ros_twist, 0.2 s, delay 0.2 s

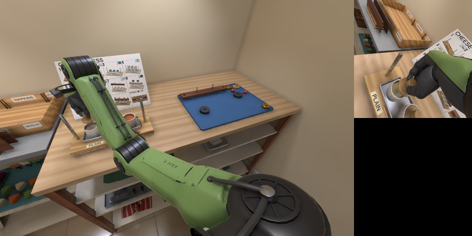R 667 -14 1014, 1 1 -100, 93 36 1, 14, tips 15 31 124, 24 59 125, 7 61 125, -10 42 56. Base. Head -38 41. Camera 116 -51 1352, 59 -46 -66, -61 -79 0

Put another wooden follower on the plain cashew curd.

twist: {linear: {x: 0.002, y: 0.004, z: -0.005}, angular: {x: 0.00, y: -0.01, z: 0.01}}
gripper: {position: 0.000}
thumb: {thumb_x: 0.005, thumb_y: -0.001, thumb_z: 0.000}
index: {index_x: 0.000, index_y: 0.000, index_z: 0.000}
middle: {middle_x: -0.001, middle_y: -0.005, middle_z: 0.000}
ring: {ring_x: 0.000, ring_y: 0.005, ring_z: -0.004}
cmd_vel: {linear: {x: 0.000, y: 0.000}, angular: {z: 0.00}}
head: {pan: 0.00, tilt: 0.00}
